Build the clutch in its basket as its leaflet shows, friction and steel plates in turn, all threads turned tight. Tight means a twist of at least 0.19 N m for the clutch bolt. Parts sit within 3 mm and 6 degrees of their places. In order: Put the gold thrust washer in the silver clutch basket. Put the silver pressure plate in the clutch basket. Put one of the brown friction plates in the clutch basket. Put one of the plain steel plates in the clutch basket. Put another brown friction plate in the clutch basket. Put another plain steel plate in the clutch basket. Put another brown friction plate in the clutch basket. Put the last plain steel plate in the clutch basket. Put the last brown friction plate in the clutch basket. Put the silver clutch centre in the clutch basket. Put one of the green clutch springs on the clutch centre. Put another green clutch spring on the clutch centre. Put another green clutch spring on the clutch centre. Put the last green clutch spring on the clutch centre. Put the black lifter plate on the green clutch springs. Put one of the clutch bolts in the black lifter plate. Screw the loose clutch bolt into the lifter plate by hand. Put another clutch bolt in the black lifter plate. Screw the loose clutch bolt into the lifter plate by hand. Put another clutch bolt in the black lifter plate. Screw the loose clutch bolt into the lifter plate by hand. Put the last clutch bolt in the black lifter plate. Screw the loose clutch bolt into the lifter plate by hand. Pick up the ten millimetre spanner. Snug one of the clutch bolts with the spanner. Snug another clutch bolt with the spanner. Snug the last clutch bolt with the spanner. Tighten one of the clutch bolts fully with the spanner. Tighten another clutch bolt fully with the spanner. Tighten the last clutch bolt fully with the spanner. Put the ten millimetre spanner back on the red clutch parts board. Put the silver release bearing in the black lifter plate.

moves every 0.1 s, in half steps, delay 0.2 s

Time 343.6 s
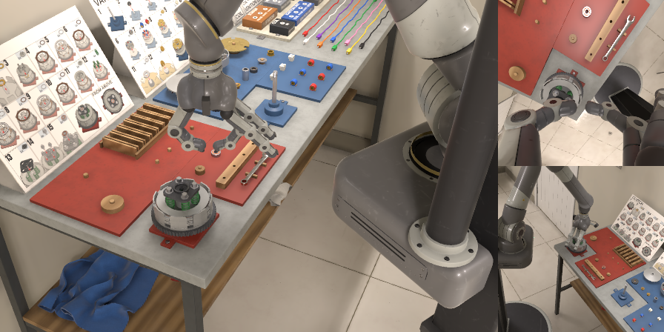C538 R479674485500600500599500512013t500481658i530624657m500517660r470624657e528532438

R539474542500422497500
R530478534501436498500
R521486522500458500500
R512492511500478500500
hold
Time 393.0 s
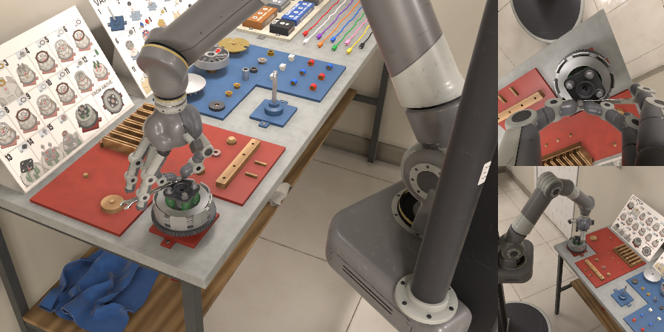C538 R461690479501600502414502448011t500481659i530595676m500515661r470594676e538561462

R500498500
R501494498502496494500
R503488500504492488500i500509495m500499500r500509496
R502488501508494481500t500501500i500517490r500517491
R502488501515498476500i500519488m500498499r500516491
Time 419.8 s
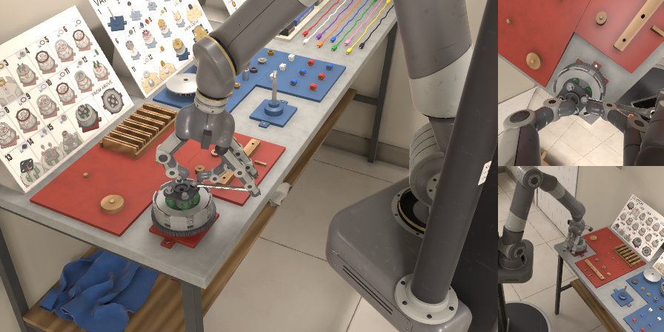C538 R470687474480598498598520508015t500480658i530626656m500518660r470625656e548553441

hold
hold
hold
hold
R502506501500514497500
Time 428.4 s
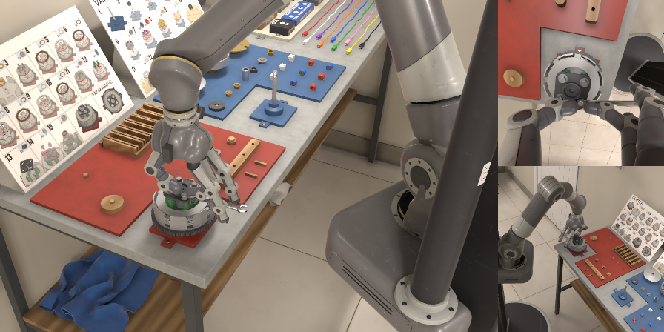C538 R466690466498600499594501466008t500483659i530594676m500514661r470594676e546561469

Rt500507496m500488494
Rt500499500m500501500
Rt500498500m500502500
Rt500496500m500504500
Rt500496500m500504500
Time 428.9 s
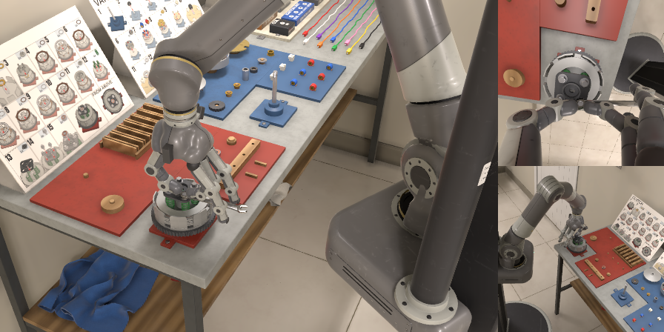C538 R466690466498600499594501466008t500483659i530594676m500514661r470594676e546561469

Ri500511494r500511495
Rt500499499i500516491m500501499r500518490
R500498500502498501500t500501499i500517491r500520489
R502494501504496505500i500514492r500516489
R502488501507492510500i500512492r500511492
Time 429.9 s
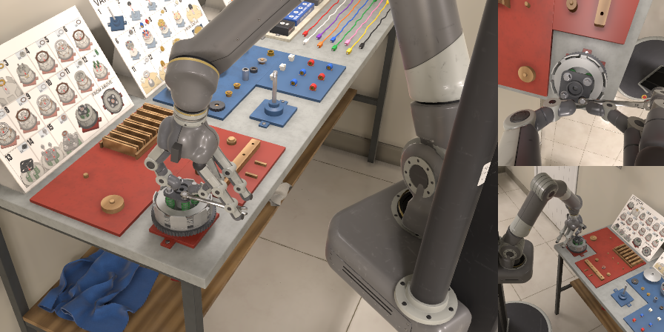C538 R465687467485599505594516471015t500480658i530622660m500518660r470623658e552556463

R496500495508500520500
R493500483504508512500
R488500469499518504500
R487500474499532502500i500498502
R488500486499544502500
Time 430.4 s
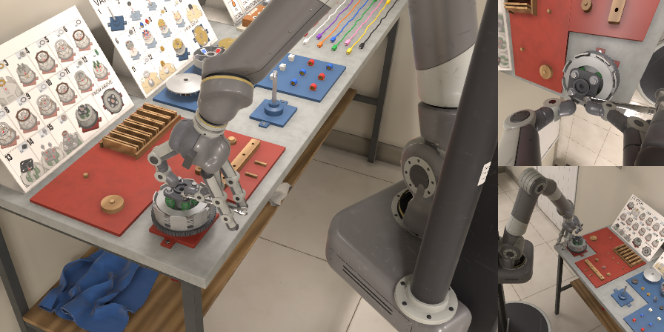C538 R463686465464592512588538470014t500480658i530624657m500517660r470624657e557552452

R486498488497552500500
R479498481496562502500i500501499
R474498484498578503500i500502499
R473496493499594504500
R471494499499602504500i500503498
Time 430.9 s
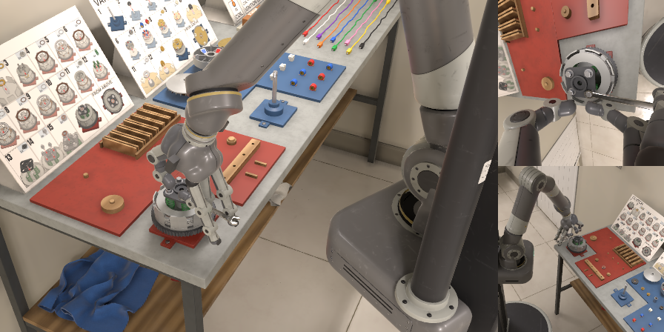C538 R462687464470593523573538443014t500480658i530622659m500517660r470624657e551553448

R470494504499604504500i500503497
R471496509499604504500
R474496513501606506500i500504497
R474496519501608506500i500506494
R477496523501610506500i500507493
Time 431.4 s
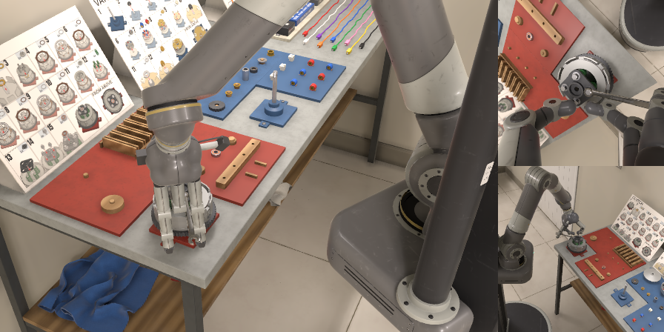C538 R461687467493592538516538409014t500480658i530623658m500517660r470624657e538558448

R480496525501610506500i500505496
R481496526503610507500i500504496
R486496530504612505500i500504496
R490496535504614505500i500505495
R497498542505616506500i500506495
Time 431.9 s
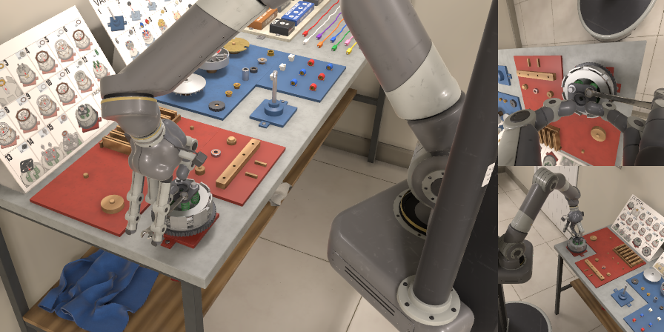C538 R463687470522592532449539423014t500480658i530624658m500517660r470624657e526565450

R502498546507612505500
R500498544508596503500i500506494
R496498544508578503500i500508492
R496498544508562503500i500508492
R496500547507554500500
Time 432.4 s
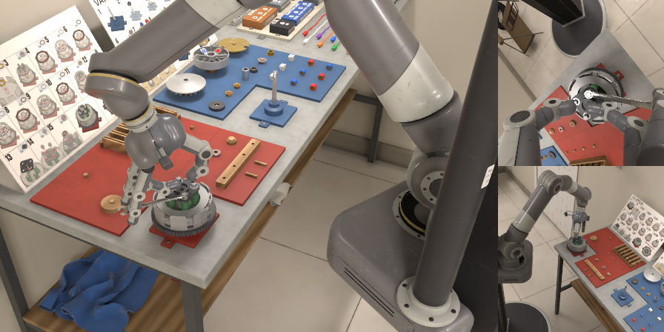C538 R466686470537592511412539473014t500480658i530622659m500517660r470624657e522569454

Ri500510490
R492500546509542501500i500510491
hold
Ri500510491
R493500541507536500500
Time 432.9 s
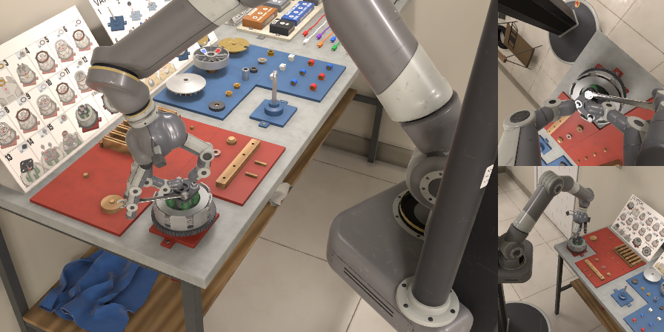C538 R467686470538592506409539484014t500480658i530621659m500517660r470624657e522569456

R494500530506522502500i500510490
R494500518504506501500i500510490
R497500505503498500500
R496498492500492500500i500507493
R498498479499488504500i500507493
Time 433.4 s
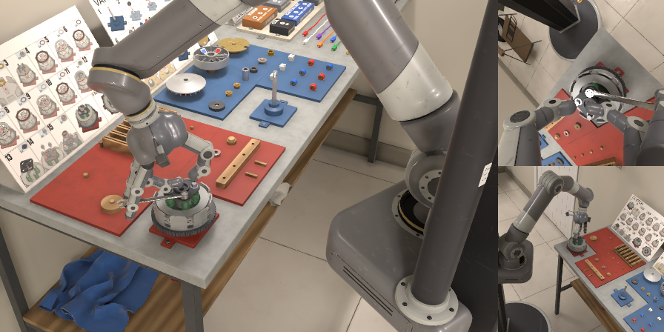C538 R467686472537592509410538477014t500480658i530625656m500517660r470624657e523568455

R501498474497488510500i500506494
R504500481493494520500i500496504
R500502490489500529500i500492508
R498506496487502532500i500492508
R496508502488502531500i500496504
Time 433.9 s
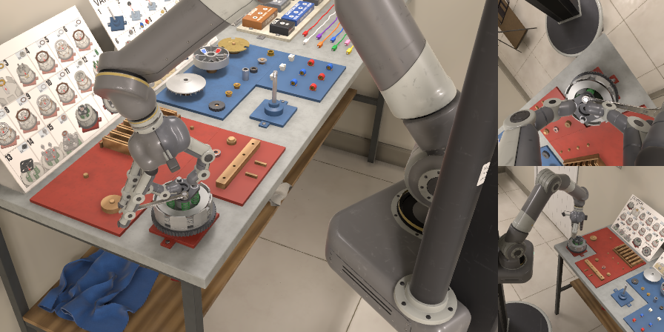C538 R466686467528595512412530464014t500480658i530633648m500517660r470624657e528564453

R498506503492500519500i500498502
hold
hold
R502500501500502500500
hold
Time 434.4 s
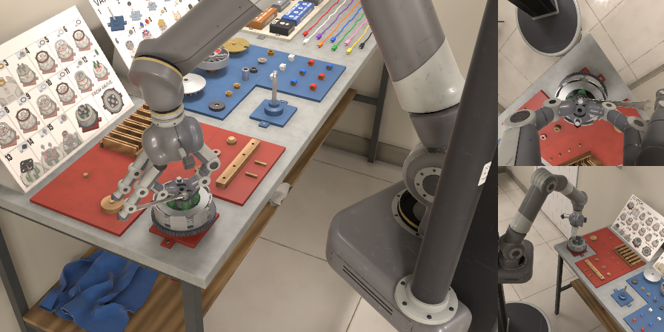C538 R465688466508600504407509463014t500480658i530625656m500517660r470624657e537559454

hold
R500504500499504502500
R501508498499510502500
R501510498
R500508500t500504500m500496500
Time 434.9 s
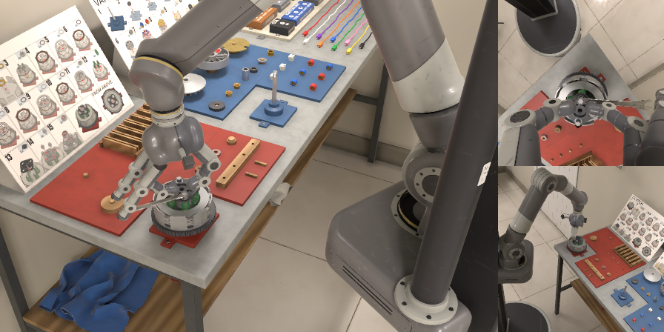C538 R465688467508600503407508465014t500480658i530625657m500517660r470624657e538559454

Rt500505500m500495500
Rt500505500m500495500
Rt500500499m500499500
R500502500502502501500t500507495i500496503m500488493r500498501
Rt500514490i500493506m500476484r500495504
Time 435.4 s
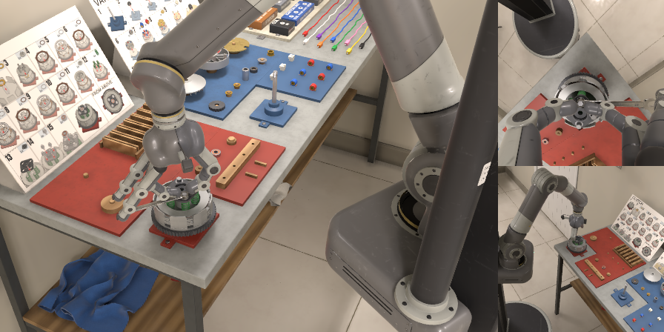C538 R465690467508600503406508468009t500482659i530625657m500515660r470624657e537560454

R500500500500500500500t500521486i500493506m500469476r500492506
Rt500520486i500492506m500469477r500492506
Rt500521486i500492506m500468476r500492506
Ri500492506r500492505
Ri500492505r500492505
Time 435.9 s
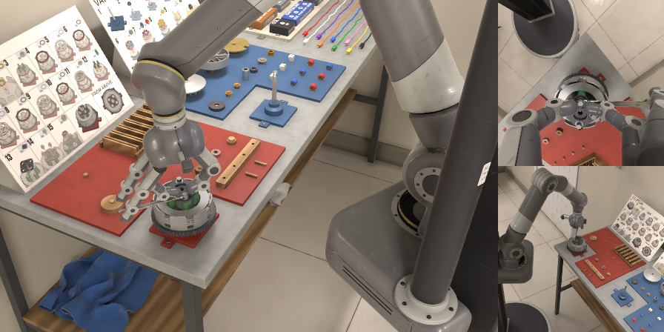C538 R465690466507600503405508469008t500482658i530617663m500514660r470617663e537559454

R502500501499500509500i500492505r500492505
R502498501497500515500i500492505r500492505
Ri500492505m500468476r500492505
R500496500i500492504r500492504
R500494500t500521485r500492504
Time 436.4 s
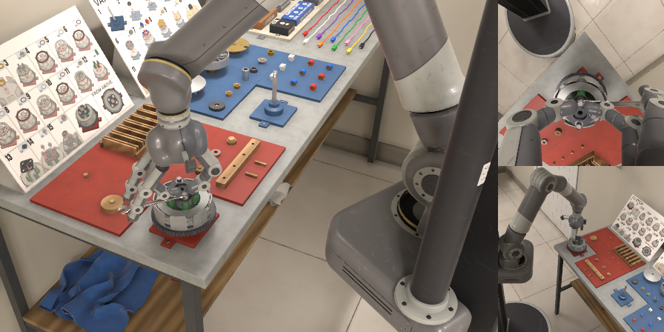C538 R465690467502600502405502469008t500483659i530605671m500514660r470605671e540558454

R500490500
R500488500i500497501
R500490500
R500494500
R500496500
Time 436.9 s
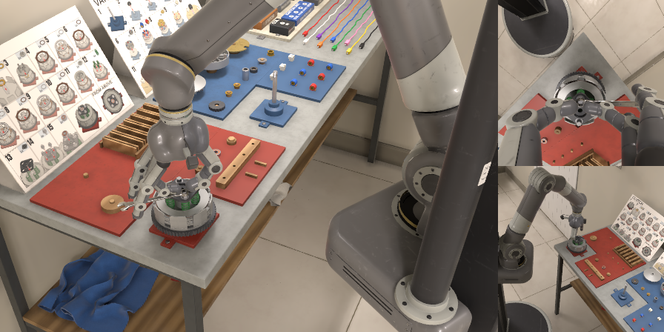C538 R465688467501600502405501469008t500483659i530597675m500514660r470596676e541557453

hold
hold
R497496500500480503500
R492492501500456503500
R488494504500432500500
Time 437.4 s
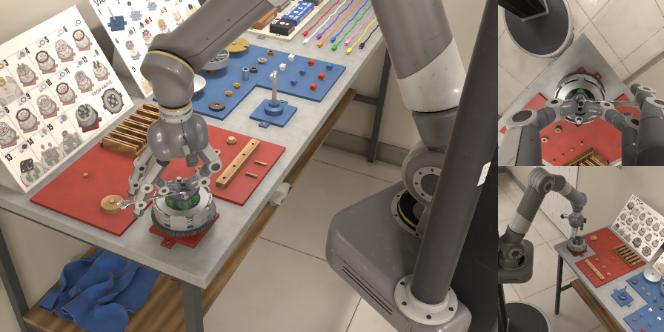C538 R465687467501600502405501469008t500483659i530595676m500514660r470595676e542557453

R482498504500414500500
R479500505500408500500
R483500503500406500500
R483500503500406500500
R480500503500406500500
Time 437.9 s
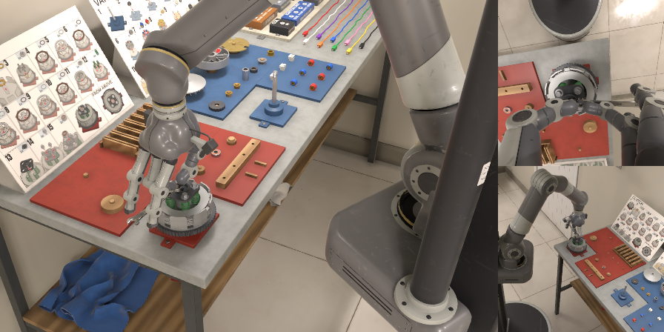C538 R461686467499600502446501416008t500483659i530595676m500514660r470595676e541558457

R479500505500406500500
R482500504500410500500
R486504502499428502500
R489506502499448502500
R494504501500472500500
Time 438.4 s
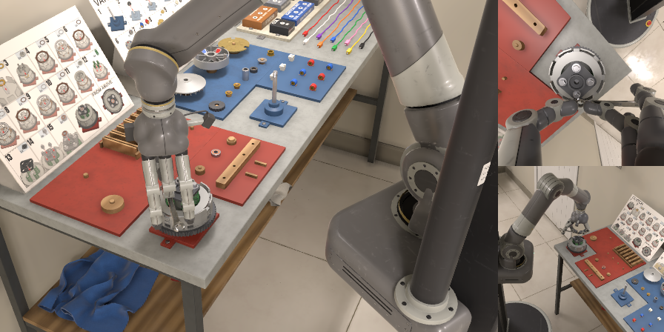C538 R456686468499600500534501406008t500483659i530595676m500514660r470595676e539562466

hold
hold
hold
R502500501
R505500503502500501500
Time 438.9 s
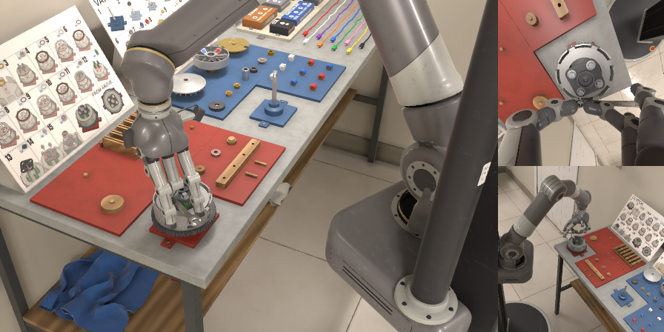C538 R455687468498600500556501417008t500483659i530595676m500514660r470595676e539564468

R508500506
R511502505502500501500
R509502504
R508502506
R508502506
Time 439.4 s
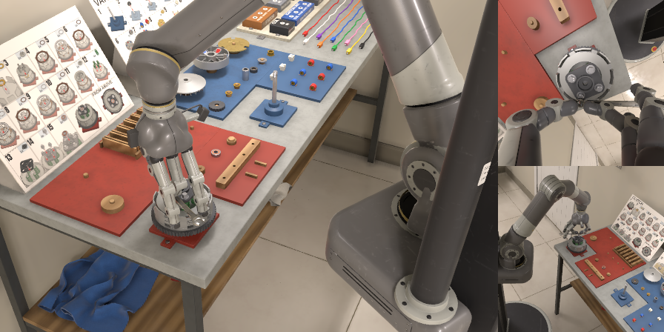C538 R456687469497600501556502417008t500483659i530595676m500514660r470595676e540563468

R506504502
R503504500
R500504500
R498504499
R498504499
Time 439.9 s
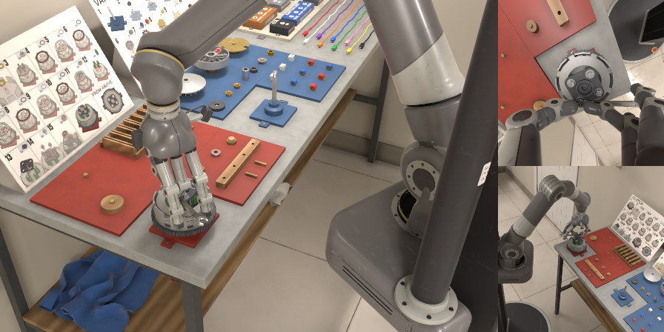C538 R458688470497600501556502417008t500483659i530595676m500514660r470595676e541562468

R499502502
R502502501
R502504501
R500504500
R500504500
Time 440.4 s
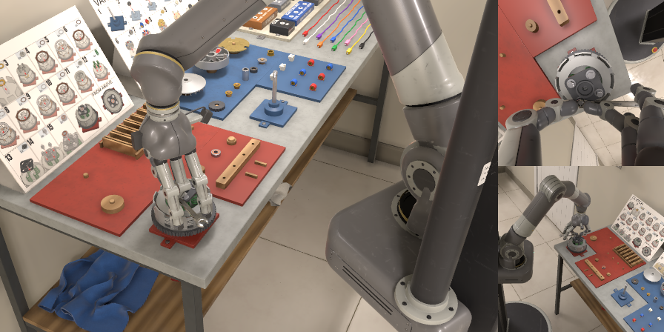C538 R458689470498600501556502417008t500483659i530595676m500514660r470595676e540563468

hold
hold
Rt500519487m500470479r500499500
Rt500509495m500485492
Rt500499500m500500501r500501500
Rt500498500m500502500r500501500
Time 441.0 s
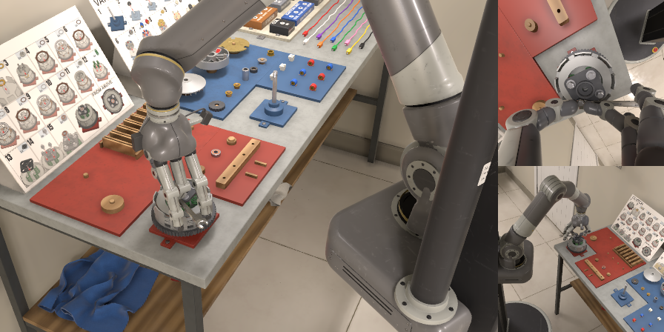C538 R458690470498600501556502417008t500483659i530595676m500514661r470595676e540563469

Rt500496500m500503500
Rm500504499
Rt500498500i500513493r500513493
Ri500520489m500501499r500517491
Ri500520488r500520488
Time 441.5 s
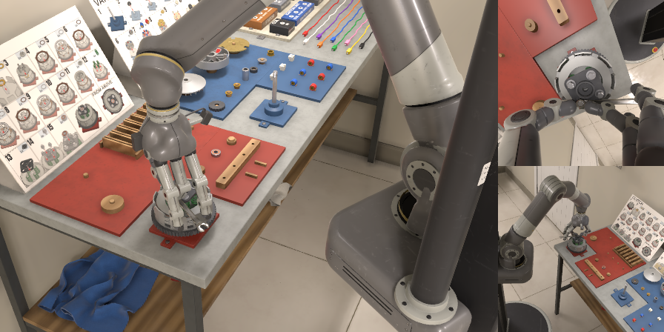C538 R458690470498600501556502417013t500480659i530595676m500517661r470596676e540563469

R500494500503496502500t500501499i500517488r500516489
R502488501509492504500i500511491r500511491
R502486501517494507500i500508494r500508493
R500488503522498513500
R500492503526500519500r500503497
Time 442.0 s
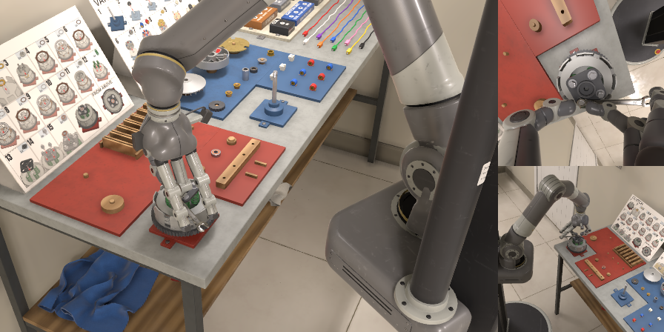C538 R458688471496600504558506419014t500480658i530620661m500518660r470620661e541562467

R500494503528500520500
R496496502524500517500
R493498500518500513500r500503497
R486500492511506508500r500506494
R476500483505516503500i500500499
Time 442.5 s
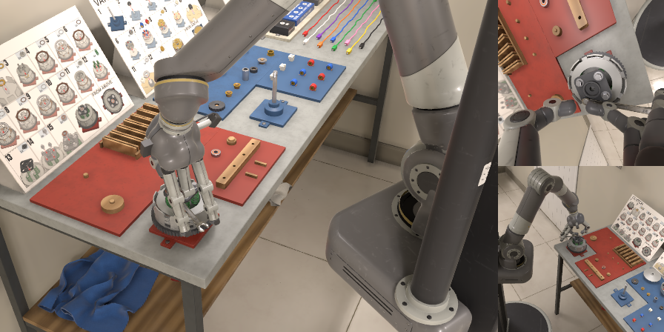C538 R457686472480594526556533424014t500480658i530624657m500518660r470618662e545556454

R472500488499540502500
R476500500499566502500i500501499
R479498505500580503500i500501499
R478496504500588503500i500500501
R481496509500590503500i500501499
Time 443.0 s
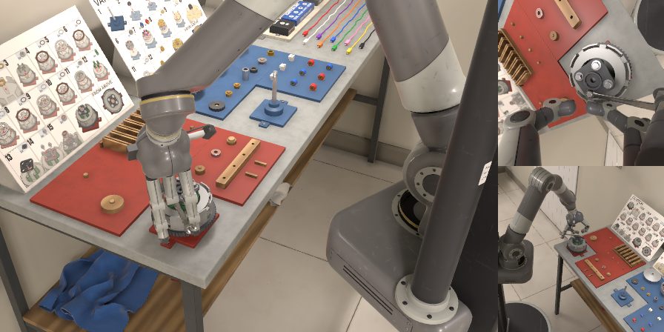C538 R453687471486593535532538413014t500480658i530623658m500518660r470619662e537559452

R484496516500592503500
R486496520499594504500i500504497
R489498522501596506500
R493496524502598504500
R494496525502598504500i500505496r500503497
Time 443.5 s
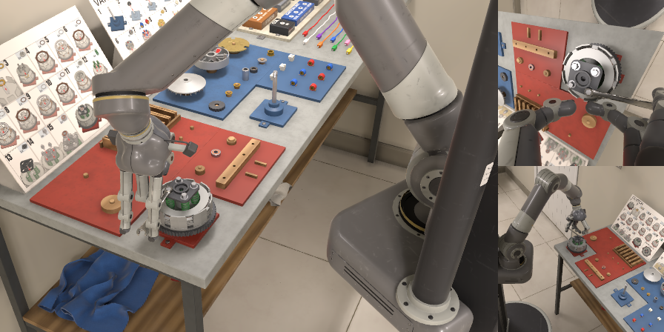C538 R454686474513592536468539413014t500480658i530622659m500518660r470619662e525566452

R498498528502600504500
R502498531502602504500i500506494r500506495
R504498532503602502500i500505495
R509498536505604503500i500506494
R513498536506606502500
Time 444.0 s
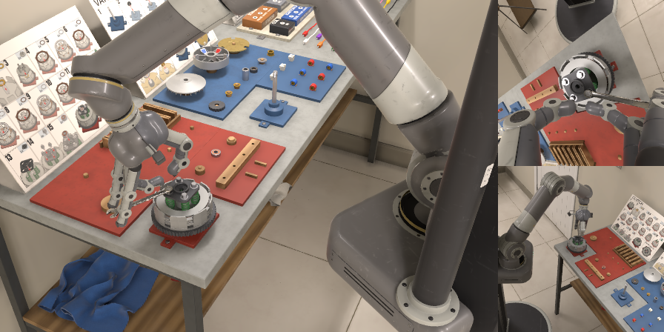C538 R457686474534592518419539457014t500480658i530623659m500518660r470618663e518572455

R519500538504606501500
R521502537506608499500i500507493
R526500536506610499500i500507493
R530500534507610497500i500509491
R532500530505612496500i500507493
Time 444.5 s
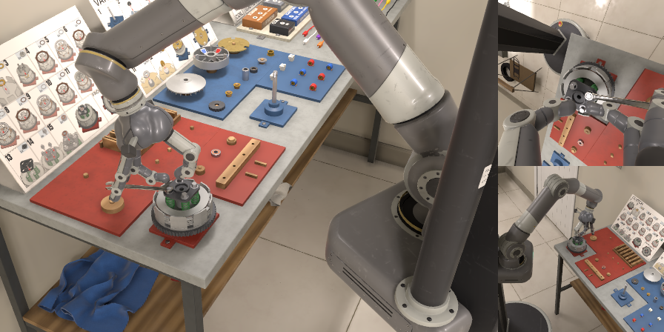C538 R460686473537592491410538521014t500480658i530624658m500518660r470624657e518573460

R533500526505614496500i500507493
R535498523505616496500i500505495
R538498519505616496500i500503496
R540498513503616495500i500502497
R540498513503606495500i500500499
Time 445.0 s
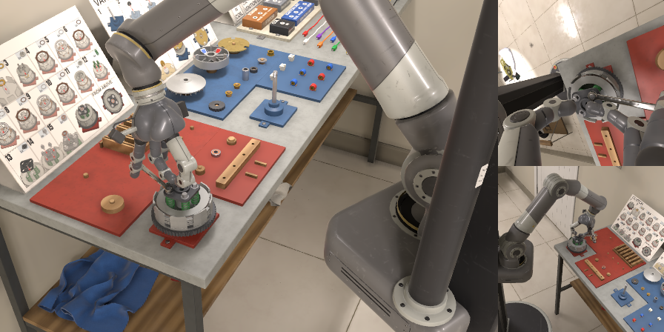C538 R462686470523592469447539575014t500480658i530629653m500518660r470624657e525569462

R541498515502588497500i500501498
R544498514501572496500i500501498
R545500512500562493500i500499500
R544500511500554493500i500501499
R540502509i500503498
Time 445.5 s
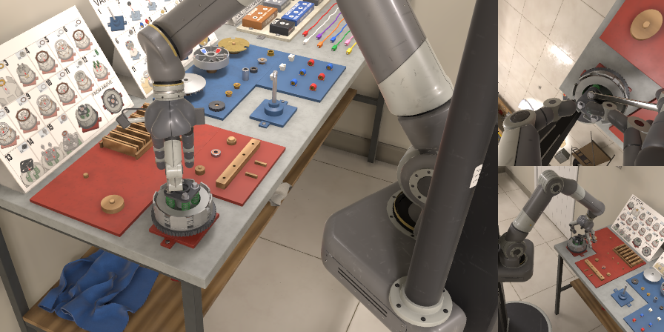C538 R462686468504592462489538592014t500480658i530624657m500518660r470624657e533563459

hold
hold
R526502509500528493500
R516502509499512494500i500501499
R503500510500502497500i500501499
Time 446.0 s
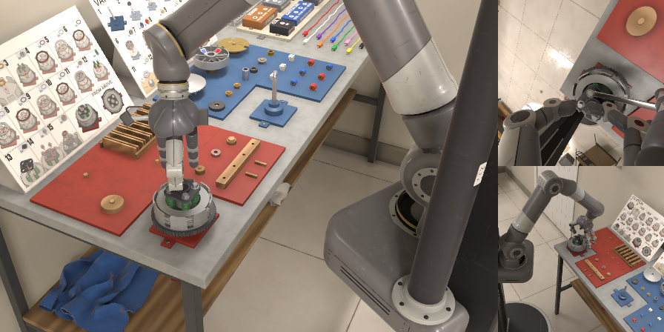C538 R462686468502592462493538592014t500480658i530624657m500518660r470624657e533563459

R491500506501492498500i500501499
R480500501503488500500i500502499
R475500497509488501500i500502499
R481500499519492504500i500500501
R489502502527498507500
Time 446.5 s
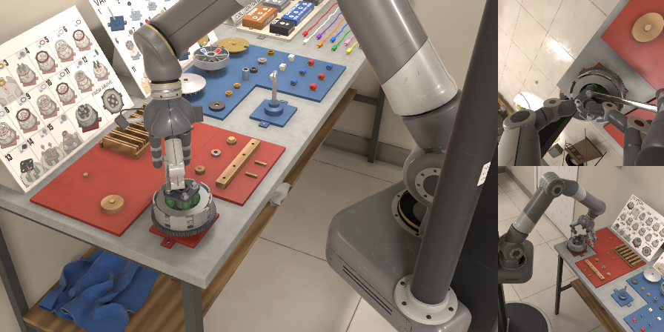C538 R461686469508593464479537591014t500480658i530625656m500518660r470624657e529566460

R497504505533502509500
R501508508533502509500
R502506504521500505500
R500502503508500503500
hold
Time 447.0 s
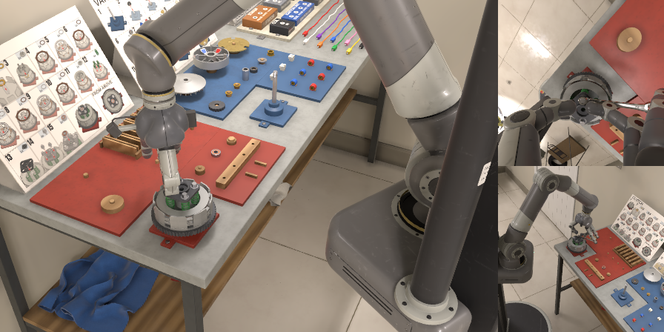C538 R458688471503599488475512596014t500480658i530624658m500518660r470625657e531562451

hold
R500504500503506500500
R500508500503512500500
R500510500
R500508500500504500500t500504500i500501499m500496500
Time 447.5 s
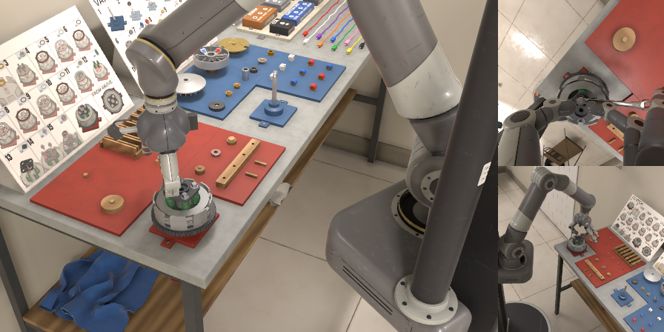C538 R458688471502600492476508597014t500480658i530624658m500518660r470625657e532561450

Rt500505500m500495500
R500500500
Rt500499500m500496500
Rt500503498i500501499m500494497r500499500
Rt500511493i500498502m500482489r500496503
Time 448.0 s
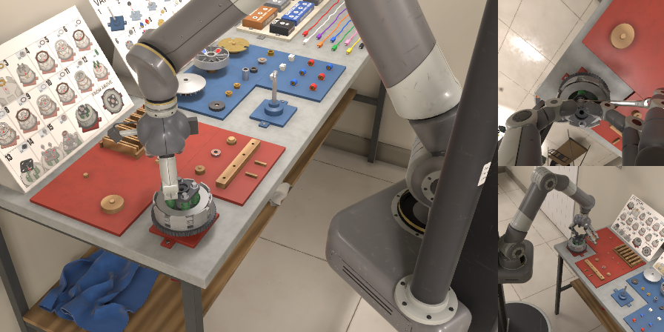C538 R458690471501600493481507598009t500482658i530623658m500515660r470625657e531561449

Rt500519488i500494505m500473480r500493506
Rt500521486i500491507m500470477r500492506
Rt500522485i500491507m500468476r500492506
Ri500494505r500492506
R500500500503498500500t500522485i500497502r500492505
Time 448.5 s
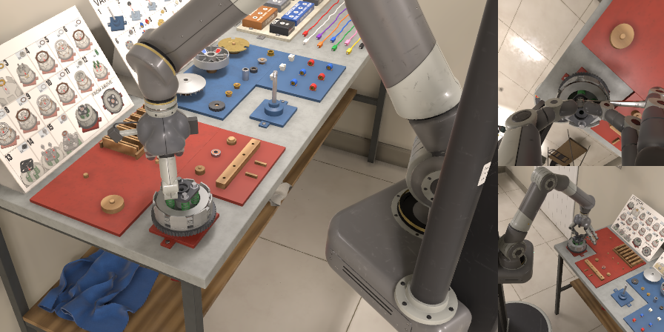C538 R458690471501600493481508598008t500482659i530616664m500514660r470618662e531561449

R500500500508500499500r500492505
R500500500513500499500i500498501r500492505
R500498500509500501500i500497502r500492505
R500496500i500497502r500492505
R502494501i500496502r500493504
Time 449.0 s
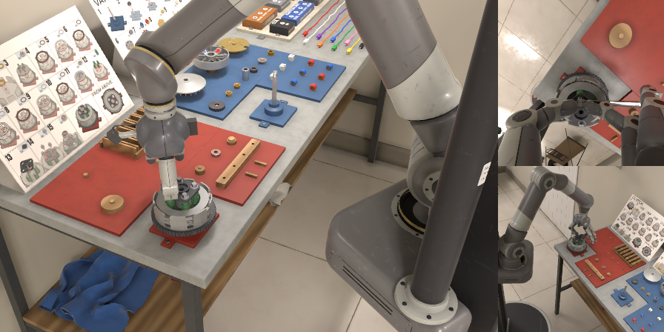C538 R458690471502600498480502598008t500482659i530608670m500514660r470606670e531561447

R500490500i500498501
R500488500
R500488500i500497501r500499500
R500492500
hold
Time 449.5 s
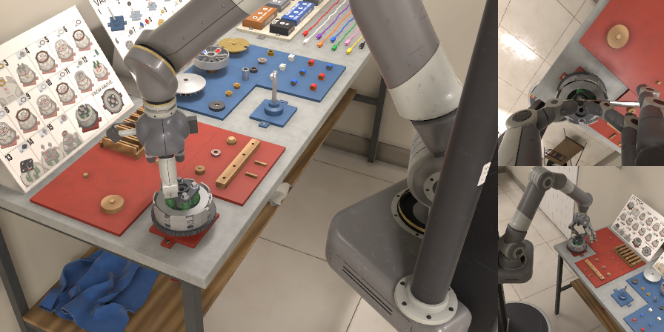C538 R458688471501600499480501598008t500482659i530604672m500514660r470598676e532560446

Ri500496502r500498501
Ri500495502
R502500501500496500500
R502496504500478500500i500496501
R501492508500454500500
R502494514500428500500
